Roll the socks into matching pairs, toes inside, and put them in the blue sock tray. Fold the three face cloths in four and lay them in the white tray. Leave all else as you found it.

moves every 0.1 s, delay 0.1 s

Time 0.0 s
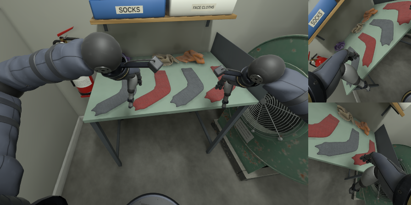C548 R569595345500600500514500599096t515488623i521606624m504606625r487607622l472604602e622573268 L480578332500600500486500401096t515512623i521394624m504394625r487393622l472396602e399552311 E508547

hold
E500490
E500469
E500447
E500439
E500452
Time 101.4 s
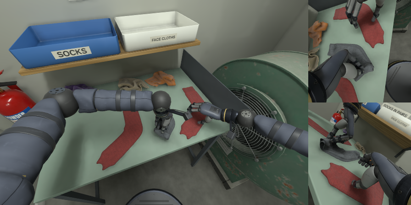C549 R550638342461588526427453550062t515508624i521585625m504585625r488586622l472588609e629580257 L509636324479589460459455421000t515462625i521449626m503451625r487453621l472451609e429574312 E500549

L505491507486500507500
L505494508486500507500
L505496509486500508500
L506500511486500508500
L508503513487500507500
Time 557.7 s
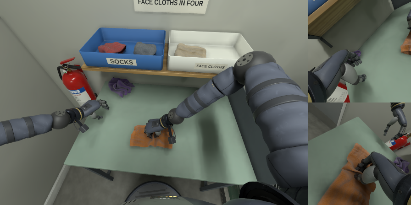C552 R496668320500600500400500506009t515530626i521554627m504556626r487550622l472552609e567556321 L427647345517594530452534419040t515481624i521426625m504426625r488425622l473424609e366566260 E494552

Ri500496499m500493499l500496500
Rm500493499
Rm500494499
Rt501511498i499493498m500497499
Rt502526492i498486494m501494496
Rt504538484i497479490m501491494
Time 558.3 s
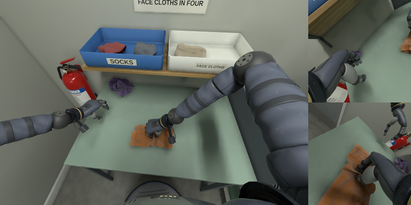C552 R495668320500600500400500506006t515531625i521551626m504552626r487547621l472549609e567556321 L427647345517594530452534419040t515481624i521426625m504426625r488425622l473424609e366566260 E494552

Rt505541480i497477488m501489493
hold
Rm501488494
Rt505539481
Ri496476488
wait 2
Rt505540481m501487494
hold
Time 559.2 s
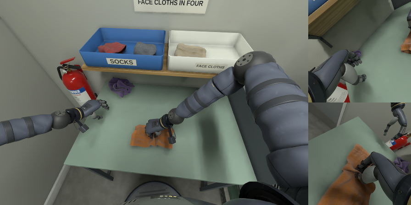C552 R496668320500600500400500506003t515533624i522551626m503552626r487547622l472549609e567556321 L427647345517594530452534419040t515481624i521426625m504426625r488425622l473424609e366566260 E494552

hold
Rt506541480m504488494
hold
Rm502487493
R501502499
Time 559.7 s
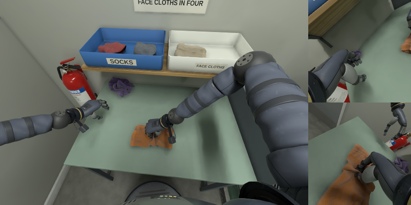C552 R496668320500600500400500506003t517534625i522551626m509551626r487547622l472549609e567556321 L427647345517594530452534419040t515481624i521426625m504426625r488425622l473424609e366566260 E494552

hold
hold
R500501499
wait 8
R501499499e500499500 L500498500e501498500
R501494499e500494500 L500493500e501493500
R500488500e500488500 L500486500e500487500
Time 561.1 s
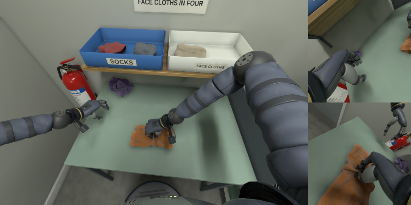C552 R496669319500600500400500506003t517534625i522551626m509551626r487547622l472549609e567556321 L427648345517594530452534419040t515481624i521426625m504426625r488425622l473424609e367566259 E494552

R500481500e500481500 L501480499e499481500
R500476500e500477500 L500477500e499477500
R500476500e500476500 L500477500e500477500
R500477500e500477500 L500478500e500478500
R500479500e500479500 L501478500e500478500
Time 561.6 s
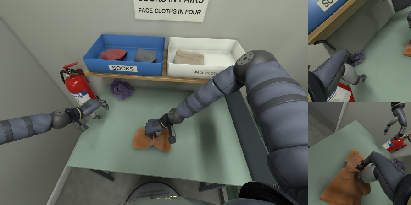C552 R496667319500600500400500506003t517534625i522551626m509551626r487547622l472549609e567555321 L427646345517594530452534419040t515481624i521426625m504426625r488425622l473424609e366565259 E494552

R500478500e500478500 L500478500e500478500
R500478500e500478500 L500478500e500478500
R500478500e500478500 L500478500e500478500
R500479499e500479500 L500479500e500479500
R500480500e500480500 L500480500e500480500
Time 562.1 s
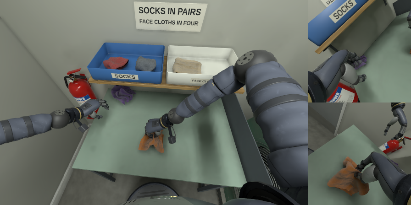C552 R496667319500600500400500506003t517534625i522551626m509551626r487547622l472549609e567554321 L427646345517594530452534419040t515481624i521426625m504426625r488425622l473424609e366564260 E494552

R500481500e500480500 L500481500e500481500
R500482500e500481500 L500482500e500482500
R500486500e500486500 L500486500e501486500
R501493500 L500493499
R501498500
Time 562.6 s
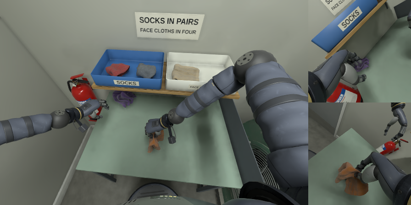C552 R496669320500600500400500506003t517534625i522551626m509551626r487547622l472549609e567557321 L427648345517594530452534419040t515481624i521426625m504426625r488425622l473424609e366567260 E494552

hold
hold
L500499500
hold
hold
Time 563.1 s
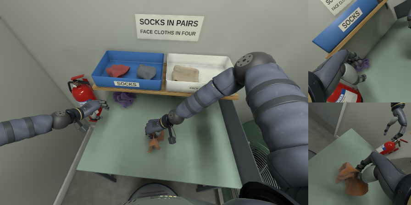C552 R496668319500600500400500506003t517534625i522551626m509551626r487547622l472549609e567556321 L427648345517594530452534419040t515481624i521426625m504426625r488425622l473424609e366566259 E494552

hold
hold
hold
hold
hold
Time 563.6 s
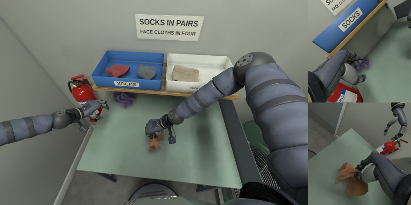C552 R496668319500600500400500506003t517534625i522551626m509551626r487547622l472549609e567556321 L427648345517594530452534419040t515481624i521426625m504426625r488425622l473424609e366566259 E494552

hold
hold
hold
hold
hold
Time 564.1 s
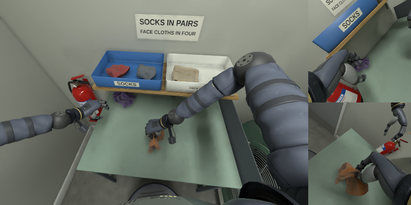C552 R496668319500600500400500506003t517534625i522551626m509551626r487547622l472549609e567556321 L427648345517594530452534419040t515481624i521426625m504426625r488425622l473424609e366566259 E494552

hold
hold
hold
hold
hold
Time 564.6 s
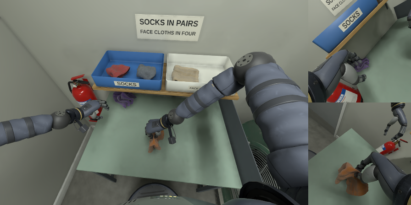C552 R496668319500600500400500506003t517534625i522551626m509551626r487547622l472549609e567556321 L427648345517594530452534419040t515481624i521426625m504426625r488425622l473424609e366566259 E494552

hold
hold
hold
hold
hold
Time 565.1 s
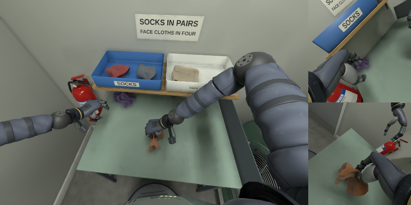C552 R496668319500600500400500506003t517534625i522551626m509551626r487547622l472549609e567556321 L427648345517594530452534419040t515481624i521426625m504426625r488425622l473424609e366566259 E494552

hold
hold
hold
hold
hold
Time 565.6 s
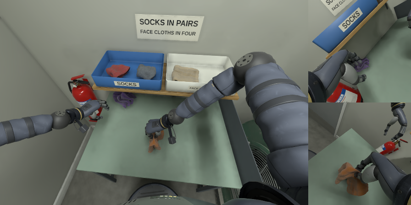C552 R496668319500600500400500506003t517534625i522551626m509551626r487547622l472549609e567556321 L427648345517594530452534419040t515481624i521426625m504426625r488425622l473424609e366566259 E494552

hold
hold
R502489500501500501500
R504476501501500503500
R506464502501501505500
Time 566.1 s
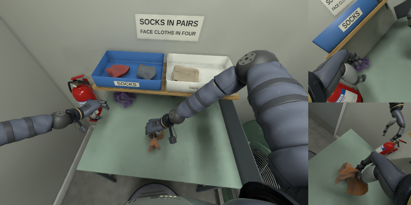C552 R497664320498600501400498506003t517534625i522551626m509551626r487547622l472549609e570553320 L427648345517594530452534419040t515481624i521426625m504426625r488425622l473424609e367566259 E494552

R509456502500501506500
R510452502500501507500
R509452503500501507500
R509452503500501506500
R509452503500501505500 L500500500
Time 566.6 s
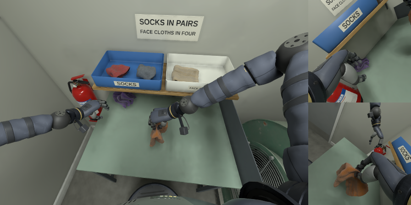C552 R501639321486599502401486508003t517534625i522552626m509552627r487547622l472549609e587539314 L427647345517594530452534419040t515481624i521426625m504426625r488425622l473424609e366566259 E494552

R509452503500501504500
R508451503
R508449502
R508448502
R508448503500501500500
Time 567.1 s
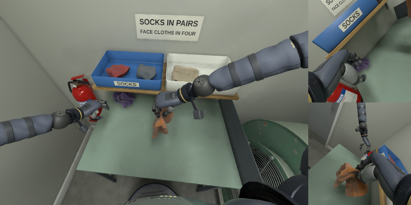C552 R505612323483598502402482509003t517534625i522552626m509552627r487547622l472549609e596519302 L427648345517594530452534419040t515481624i521426625m504426625r488425622l473424609e366566259 E494552

R508450504e510467474
R510452504500501499500e510473474
R511455504
R513460505499501499500
R515463507499502499500e512489477
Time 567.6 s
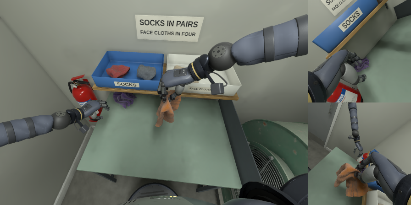C552 R511588325484599502402483511003t517534625i522552626m509552627r487547622l472549609e601506288 L427648345517594530452534419040t515481624i521426625m504426625r488425622l473424609e366567259 E494552

R519465511500502497500e513494480
R524466515500501496500e514500483
R530467519499501495500e517508487
R535469522499502494500e518515492
R538472526499502494500e517519497
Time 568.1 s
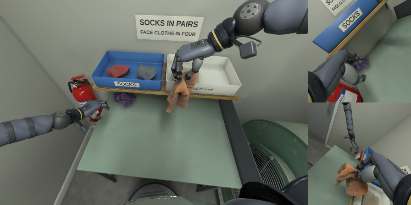C552 R527568335492600502401492514003t516534625i522552626m509552627r487547622l472549609e610508279 L427648345517594530452534419040t515481624i521426625m504426625r488425622l473424609e366567259 E494552

R540476527499502495500e514521502
R540482528499501494500e510521507
R538488529499501494500e505520511
R537494530498501492500e499516515
R537499532498500489500e491506517
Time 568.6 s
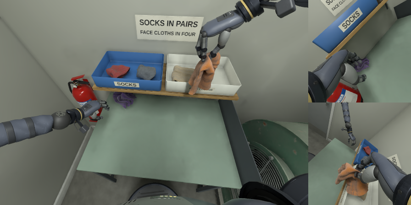C552 R546561349501600500401501517003t516534625i522551626m509551627r487547621l472549609e614518283 L427648345517594530452534419040t515481624i521426625m504426625r488425622l473424609e366567259 E494552

R537501534499499487500
R537502536499499487500
R536502537498499487500
R535503537498498487500
R531504535498498487500e471505528
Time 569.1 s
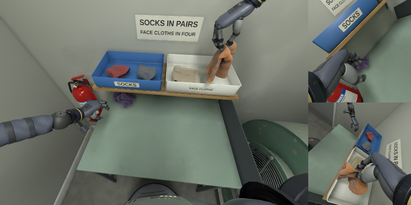C552 R567562367524597497404524514003t516533625i522551626m509551626r487547621l472549609e603518295 L427648345517594530452534419040t515481624i521426625m504426625r488425622l473424609e366567259 E494552

R527506532499499486500e470507528
R520509527499499485500
R515512522499498484500
R510518519498497483500
R508523516498497483500e474514519
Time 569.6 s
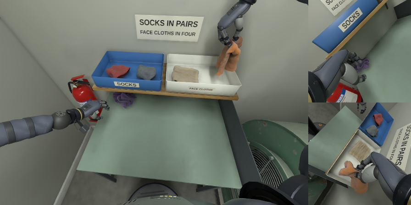C552 R578568381548587494413549510002t516533625i522550626m508550626r487547621l472549609e587522308 L427648345517594530452534419040t515481624i521426625m504426625r488425622l473424609e366567259 E494552

R505522512499498486500e483514514
R503517508500499490500
R502508503500499494500
R501502500
hold
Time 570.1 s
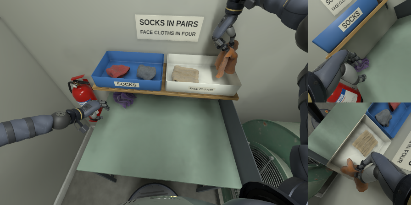C552 R581575385562579494422562508002t516533625i522550626m508550626r487547621l472549609e582526312 L427648345517594530452534419040t515481624i521426625m504426625r488425622l473424609e366567259 E494552

hold
R499500500
hold
hold
hold
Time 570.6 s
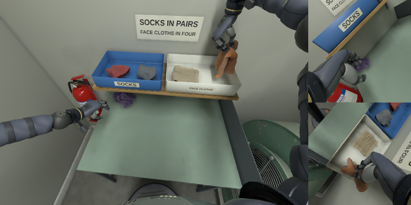C552 R580575385562579494422562508002t516533625i522550626m508550626r487547621l472549609e582526312 L427648345517594530452534419040t515481624i521426625m504426625r488425622l473424609e366567259 E494552

hold
hold
hold
hold
hold
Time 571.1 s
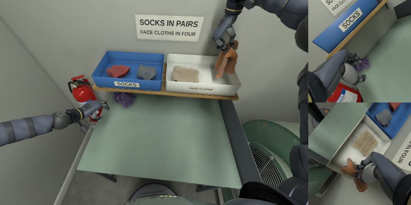C552 R580575385562579494422562508002t516533625i522550626m508550626r487547621l472549609e582526312 L427648345517594530452534419040t515481624i521426625m504426625r488425622l473424609e366567259 E494552

hold
hold
hold
hold
hold
